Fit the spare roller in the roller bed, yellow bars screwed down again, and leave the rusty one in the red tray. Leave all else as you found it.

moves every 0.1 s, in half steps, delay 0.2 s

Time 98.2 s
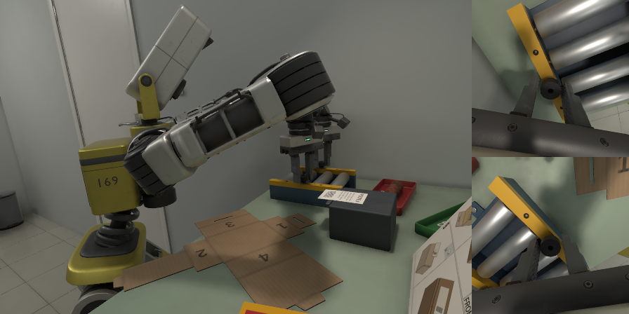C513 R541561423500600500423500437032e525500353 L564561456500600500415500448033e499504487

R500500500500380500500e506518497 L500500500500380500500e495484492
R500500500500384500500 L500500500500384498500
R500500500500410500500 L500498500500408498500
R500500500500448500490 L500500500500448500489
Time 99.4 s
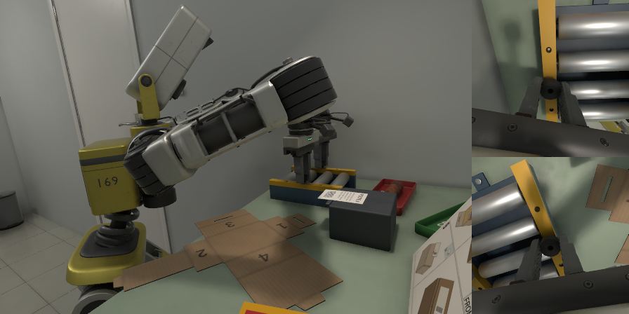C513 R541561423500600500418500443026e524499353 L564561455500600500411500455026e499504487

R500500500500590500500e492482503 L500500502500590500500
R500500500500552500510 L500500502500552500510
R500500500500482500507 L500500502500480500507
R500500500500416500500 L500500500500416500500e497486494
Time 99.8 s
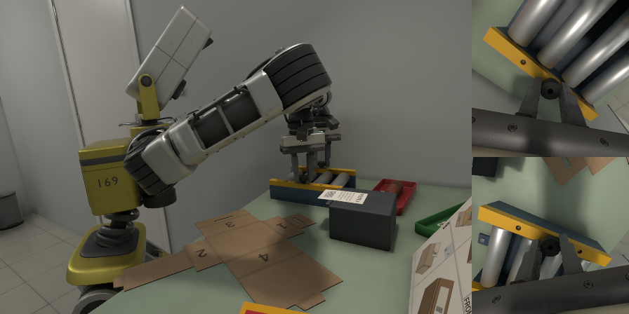C513 R541561423500600500400500505036e523496354 L564561456500600500402500518036e499506488

R500500500500384500500 L500500498500386500500
R500500500500380500500 L500500498500380500500
R500500500500380500500e506518497 L500502498500380500500
R500500500500380500500 L500500500500380500500
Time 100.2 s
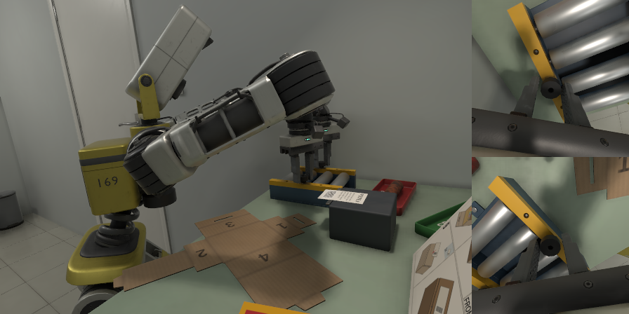C513 R541561423500600500423500437033e525500353 L564561456500600500415500447033e499504487

R500500500500380500500 L498498500500380500500
R500502500498384500500e506516499 L500500500500384500500
R500500498498410500500 L500500500502410500500
R500498500500448500489 L500500500500448500490
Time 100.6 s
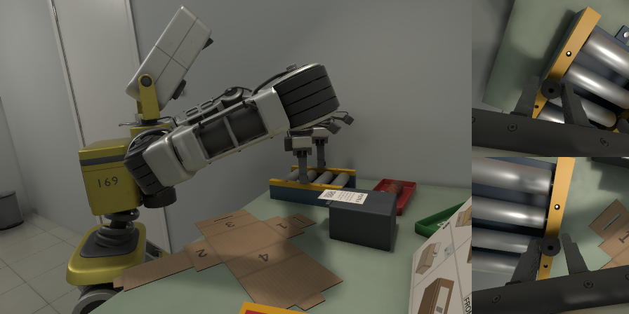C513 R541561423500600500489500401033e526503352 L564561456500600500476500403033e498503486

R500500500500520500500 L500500500500518500500
R500500500500584500500e496486502 L500500502500584500500
R500500500500614500500 L500500502500616500500
R500502500500620500500e494482503 L500500500500620500496
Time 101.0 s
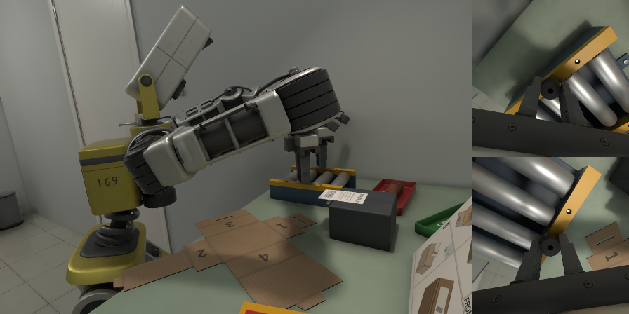C513 R541561423500600500492500400026e526503352 L564561455500600500479500402026e498502486

R500500500500622500500 L500500500500620500500
R500500500500622500500e492478503 L500500500500620500500
R500500500500620500500 L500500500500622500500
R500502500500614500500 L500500500500616500500e502504502
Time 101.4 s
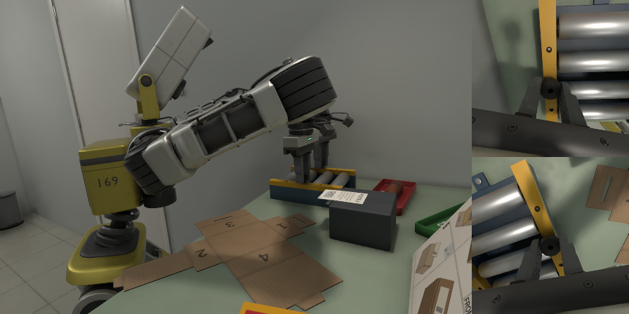C513 R541561423500600500424500435026e525501353 L564561455500600500417500445026e499504487

R500500500502590500500 L500500500500590500500
R500500500500560500500 L500500500500560500500
R500500500500530500500 L500500500500530500500
R500500500500510500500 L500500500500510500500
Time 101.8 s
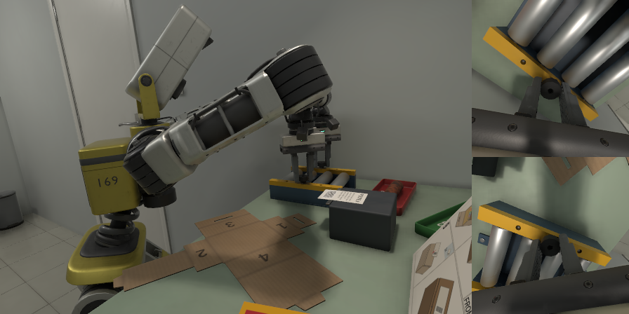C513 R541561423500600500400500507026e523496354 L564561455500600500402500520026e499506488

hold
hold
R500500500500450500510e500502498 L500500500500450500510
R500500500500400500507 L500500500500400500507
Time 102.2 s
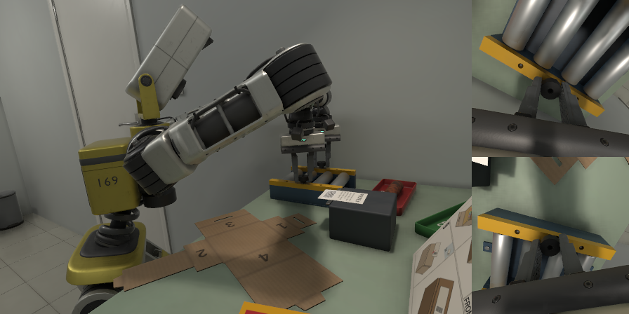C513 R541561423500600500401500511026e523496354 L564561455500600500403500525026e499506488

R500500500500382500500 L500500500500380500500
R500502500500380500500 L500500500500380500500
R500500500500380500500e506516497 L500500500500380500500
R500500498500380500500 L500500500500380500500
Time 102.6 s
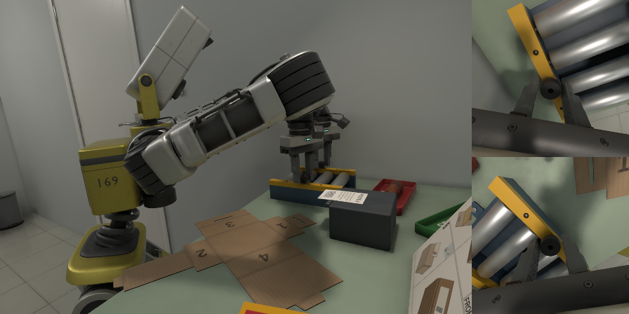C513 R541561423500600500423500437033e525500353 L564561456500600500415500447033e499505487

R500500500500380500500 L500500500500380500500e495486490
R500502500500384500500 L500500500500384500500
R500500500500410500500e504510500 L500500500500410500500
R500500500500448500489 L500500500500448500489
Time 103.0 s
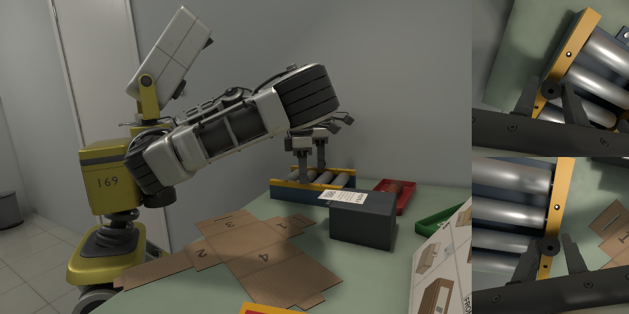C513 R541561423500600500500500400033e526504352 L564561456500600500487500401033e498502485

R500500500498520500500 L500500500500520500500
R500500500500584500500 L500500502500584500500
R500500500500614500500e492478501 L500500502500614500500
R500500500500620500500 L500500502500620500500
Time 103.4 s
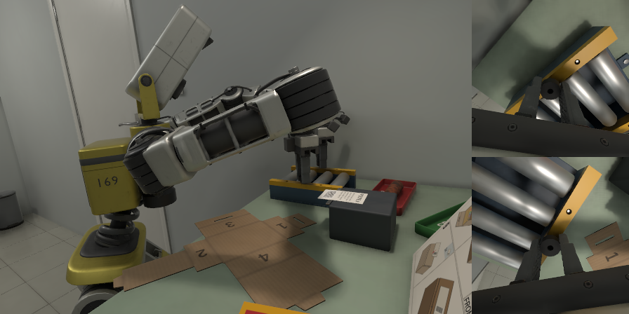C513 R541561423500600500503500400026e526504352 L564561455500600500490500401026e498502485

R500500500500622500500 L500500502500622500500
R500500500500620500500 L500500500500622500500
R500500500500620500500e492478503 L500500500500620500500
R500500500500616500500 L500500500500614500500
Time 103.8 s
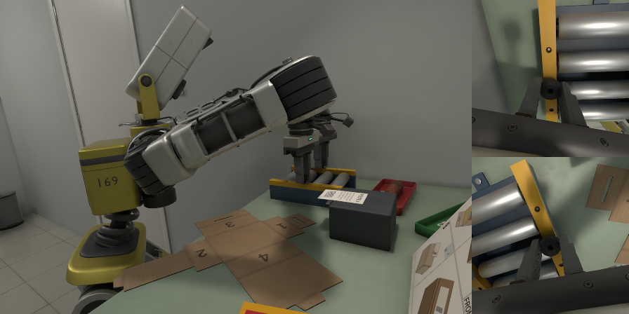C513 R541561423500600500418500443026e525500353 L564561455500600500411500455026e499505487

R500500500500590500500 L500500502500590500500
R500500500500552500510 L500500502500552500510
R500500500500482500507 L500500502500482500507
R500500500500416500500e504512496 L500500498500416500500e494490496
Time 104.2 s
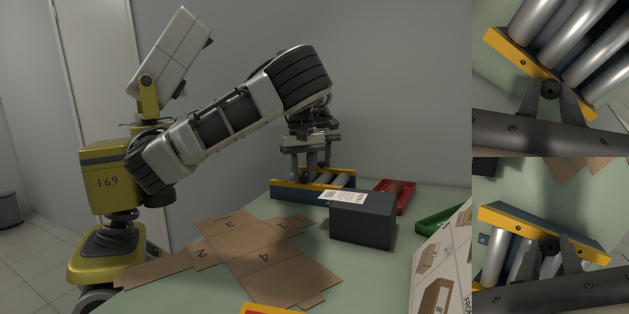C513 R541561423500600500400500505036e523496354 L564561456500600500402500518036e499506488

R500500500500384500500 L500500498500384500500
R500500500500380500500 L500500500500380500500
R500500500500380500500e506518497 L500500500500380500500
R500502500500380500500 L500500498500380500500
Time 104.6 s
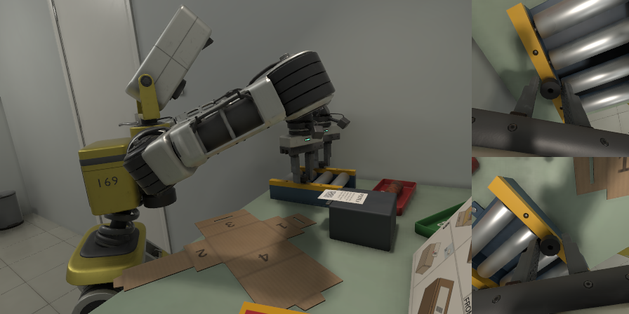C513 R541561423500600500423500437033e525500353 L564561456500600500415500447033e499505487

R500500500500380500500 L500500500500380500500
R500500498498384500500e506516499 L500500500500384500500e495484492
R500500500498410500500 L498500500500410500500
R500500500500448500489 L498498500502448500490
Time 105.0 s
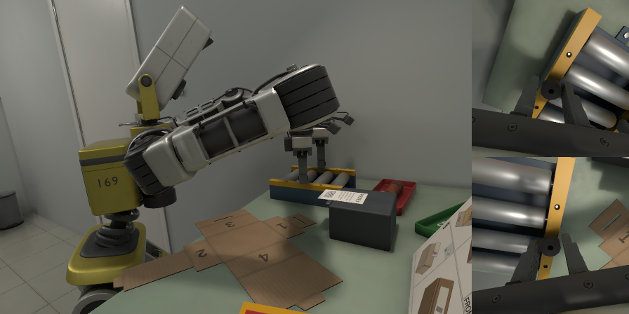C513 R541561423500600500500500400033e526504352 L564561456500600499487499401033e498502486

R500500500500518500500 L500500500500520500500
R500500500500584500500e494484499 L502500500500584500500
R500500500500616500500 L502500502500614500500
R500500500500622500500 L502500500500620500500
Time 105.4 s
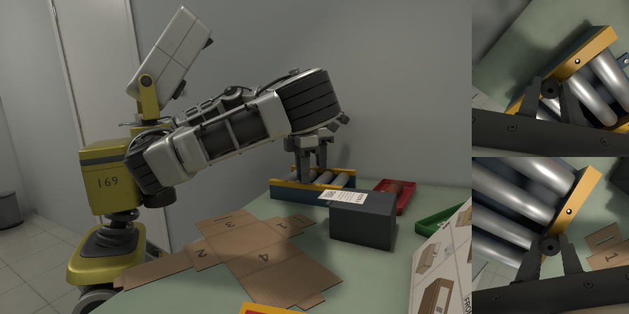C513 R541561423500600500493500400026e526504352 L564561455500600500479500402026e498502486

R500500500500622500500e492478501 L500500500500622500496
R500500500500620500500 L500500500500622500500
R500500500500620500500 L500500500500620500500
R500500500500616498500 L500500500500614500500
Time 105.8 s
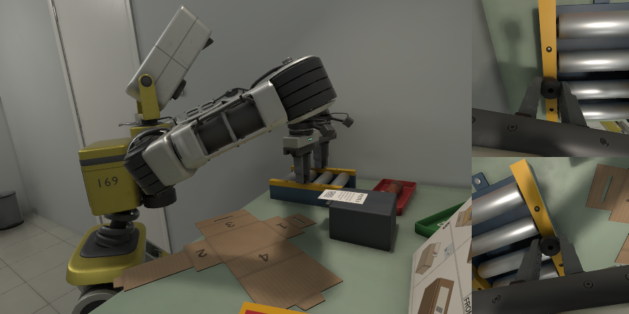C513 R541561423500600500418499443026e525499353 L564561456500600500411500455026e499505487

R500500500500590498500e492480501 L500500500500590500500
R500500498500552500510 L500500500500552500510
R500500498500480500507 L500500500500482500507
R500500500500416500500 L500500500500416500500
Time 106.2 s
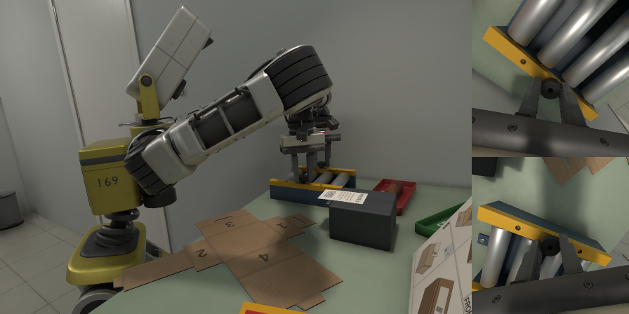C513 R541561423500600500400500505028e523496354 L564561456500600500402500518035e499506488

R500500500500386500500e506518495 L500500498500386500500e497488492
R500500500500380500500 L500500500500380500500
R500500500500378500500 L500500500500378500500
R500500500500380500500e506518497 L500502500500380500500
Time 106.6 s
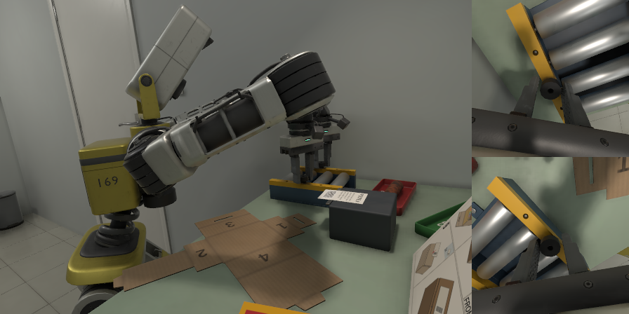C513 R541561423500600500423500437033e525500353 L564561456500600500415500448033e499504487

R500500500500380500500 L500500500500380500500
R500500500500384500500 L500498500500384500500
R500502500500410500500 L500500498500410500500
R500500500500448500489 L500500500500448500489
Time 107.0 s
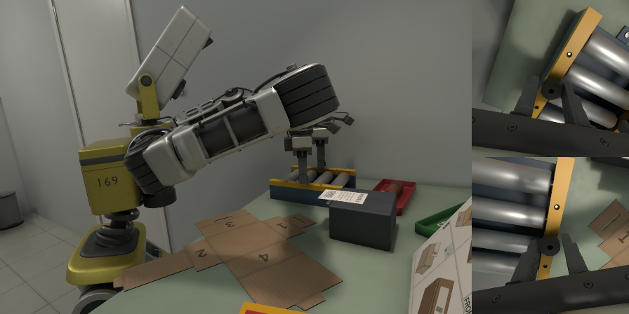C513 R541561423500600500489500401033e526503352 L564561456500600500476500403033e499503486

R500500500500520500500e496490502 L498500500500520500500e498494498
R502500500500584500500 L500500502500584500500
R500500500500614500500 L500500502500616500500
R500500500500622500500e494482501 L500500502500622500500
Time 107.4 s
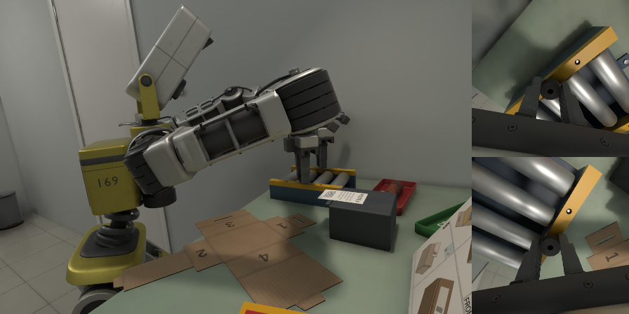C513 R541561423500600500493500400026e526504352 L564561455500600500480500402026e498502485

R500500498500622500500 L500500502500620500500
R500500498500620500500e492476503 L500500502500620500500
R500500498500620500500 L500500502500620500500
R500500498500616500500 L500500502500616500500
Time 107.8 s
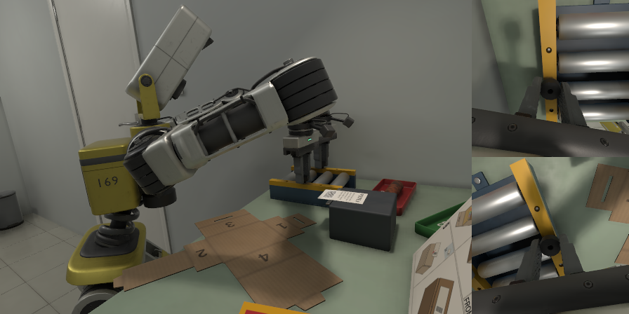C513 R541561423500600500418500443026e525500353 L564561455500600500411500455026e499505487

R500500498500590500500 L500500502500590500500
R500500498500560500500 L500500502500560500500
R500500498500532500500 L500500502500530500500
L500500502500510500500
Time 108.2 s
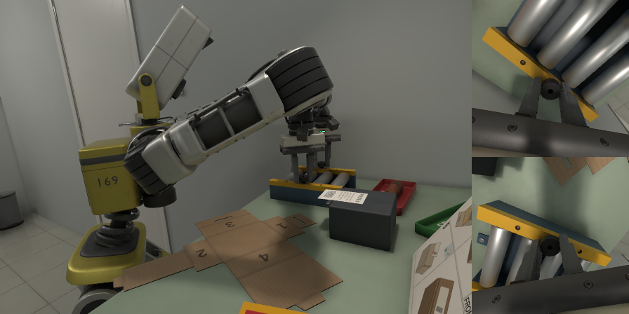C513 R541561423500600500400500507026e524497353 L564561455500600500402500520026e499506488

hold
hold
R500500498498448500510e500502500 L500500502500450500510
R500500498498400500507 L500500502500400500507
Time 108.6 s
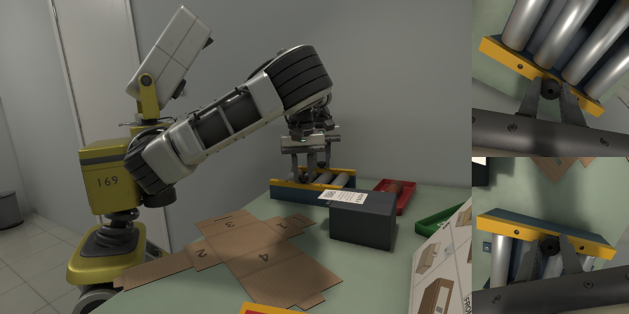C513 R541561423500600500401500512026e524497353 L564561455500600500403500525026e499506488

R500498500500380500500 L500500500500380500500e495486494
R500500500500380500500 L500500498500378500500
R500500500500380500500 L500498498500378500500
R500502500500380500500e506516499 L500500500500380500500
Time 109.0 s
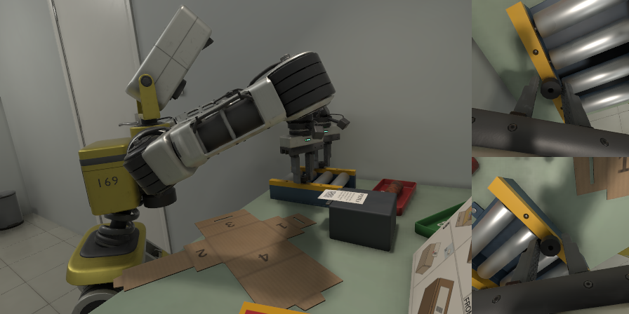C513 R541561423500600500423500437033e525500353 L564561456500600500415500447033e499504487

R500500500500380500500 L500500500500380500500
R498498500500384500500 L498500498500384500500
R500500500500410500500 L500500500500410500500
R500502500500448500489 L500500500500450500489
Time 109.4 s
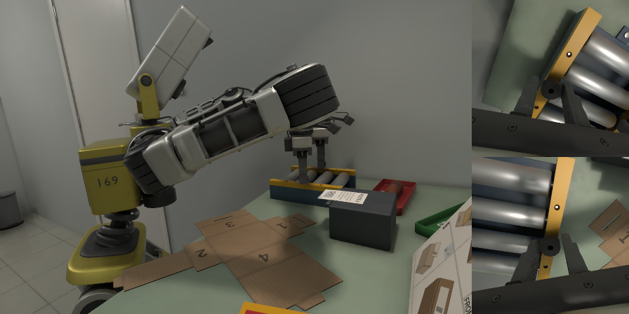C513 R541561423500600500489500401033e526503352 L564561456500600500477500403033e499503486

R500500500500518500500e498492502 L500500500500520500500
R500500500498584500500 L500500502502584500500
R500500500500616500500 L500500502500614500500
R500500500500622500500e492480501 L500500502500620500500
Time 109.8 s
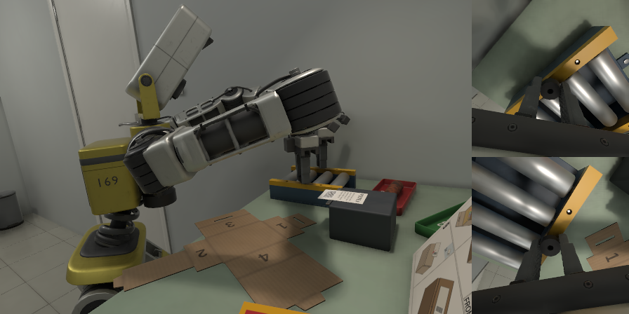C513 R541561423500600500493500400026e526504352 L564561455500600500479500402026e499503486

R500500500500620500500 L500500502500620500500
R500500500500620500500 L500500502500620500500e500504504
R500500500500620500500 L500500500500620500500
R500500500500616500500e492478503 L500500500500616500500
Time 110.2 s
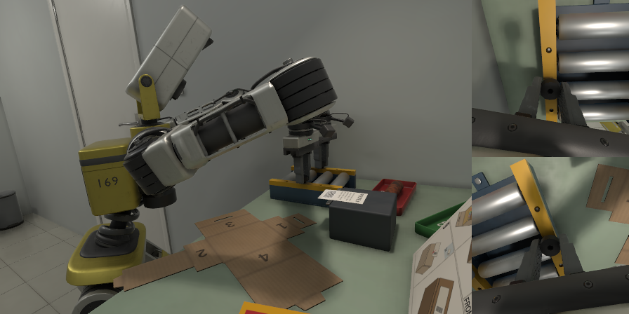C513 R541561423500600500418500443026e525500353 L564561455500600500411500455026e499505487

R500500500500590500500 L500500502500590500500
R500500500500552500510 L500500502500552500510
R500500500500482500507 L500500502500482500507
R500500500500416500500e504512496 L500500500500416500500
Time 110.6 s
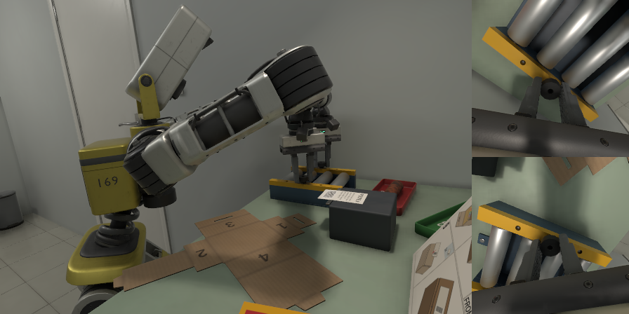C513 R541561423500600500400500502026e524497353 L564561455500600500401500515026e499506488

R500500500500384500500 L500500498500384500500
R500500500500380500500 L500500500500380500500
R500500500500380500500e506518497 L500500500500380500500
R500500498500380500500 L500500500500380500500
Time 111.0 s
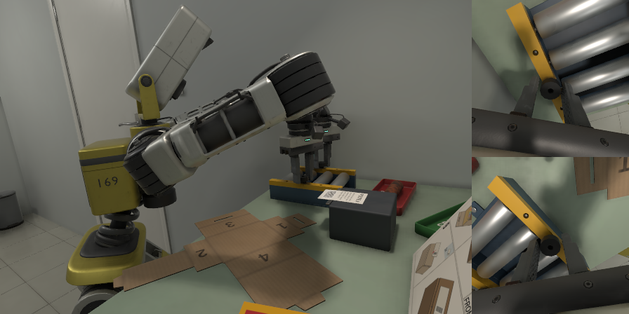C513 R541561423500600500423500437033e525500353 L564561456500600500415500447033e499505487

R500500500500380500500 L500500498500380500500e495484492
R500502500498384500500 L500500498500384500500
R500500500498410500500 L500498500502410500500
R500500500500448500489 L500500502502448500489
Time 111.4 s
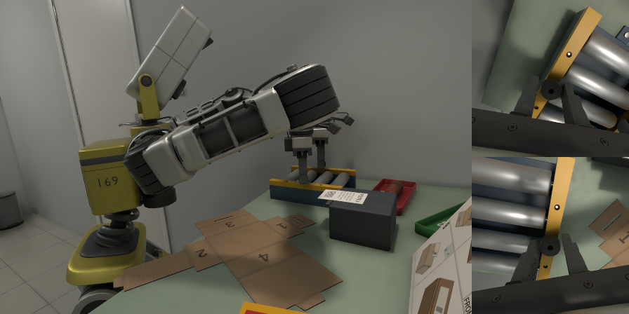C513 R541561423500600500500500400033e526504352 L564561455500600500486500401033e498502486

R500500500500520500500 L500500500500520500500
R500500500500584500500e494484501 L500500502500584500500
R500500500500614500500 L500500502500614500500
R500500500500620500500 L500500502500620500500
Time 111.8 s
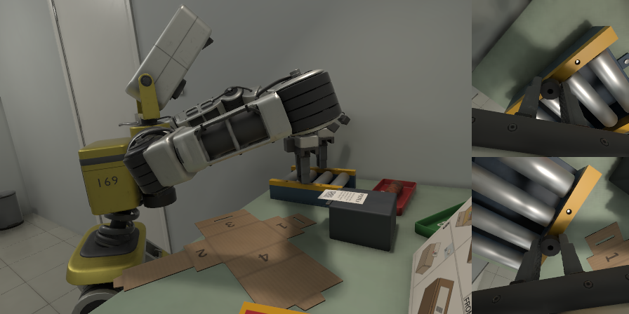C513 R541561423500600500492500400026e526504352 L564561455500600500479500402026e498503486

R500500500500620500500e492478501 L500500500500620500500
R500500500500620500500 L500500500498620500500
R500500500500622500500 L500500502498622500500
R500500500500616500500e492480501 L500500502500616500500
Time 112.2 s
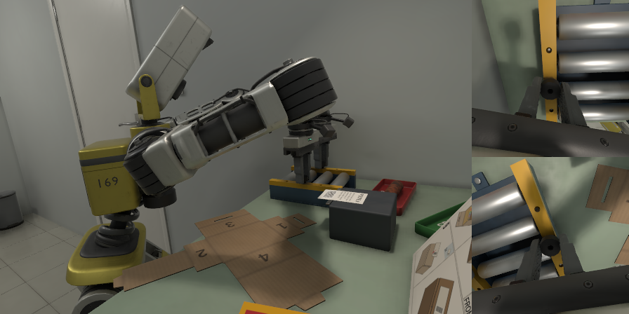C513 R541561423500600500418500443026e525500353 L564561455500600500411500455026e499505487

R500500500500590500500 L500500502500590500500
R500500500500552500510 L500500502500552500510
R500500500500480500507 L500500502500480500507
R500500500500416500500 L500500500500416500500e497488494
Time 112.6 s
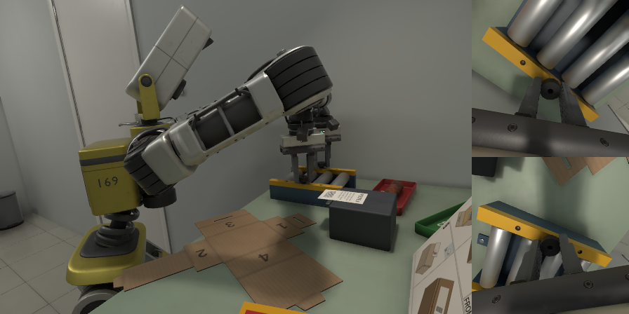C513 R541561423500600500400500505036e524497354 L564561456500600500402500518035e499507488

R500500498500386500500 L500500498500386500500
R500500498500380500500e506516495 L500500498500380500500
R500500500500380500500 L500500500500378500500
R500500502500380500500 L500500500500380500500
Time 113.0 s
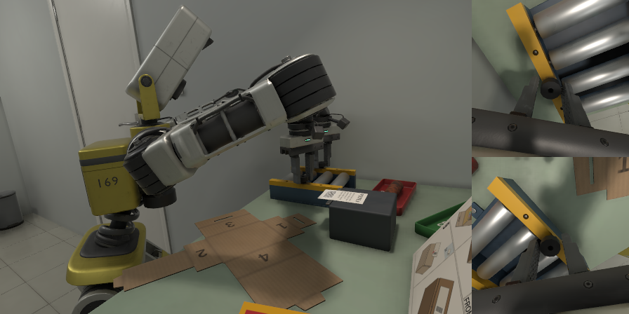C513 R541561423500600500416500446033e525500353 L564561456500600500410500457033e499505487

R500502500500378500500e506518499 L500500498500380500500
R500500500500384500500 L500500500500384500500
R500500500500410500500 L500500500500410500500
R500500500500448500489 L498500500500448500489
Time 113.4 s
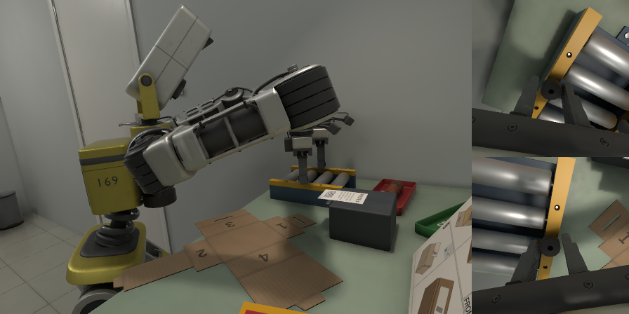C513 R541561423500600500500500400033e526504352 L564561456500600500487500401033e498503486

R500500500500520500500 L500500500500520500500
R500500500500584500500e494482501 L500500502500584500500
R500500500500616500500 L500500502500614500500
R500500500500620500500 L500500502500620500500e502504502
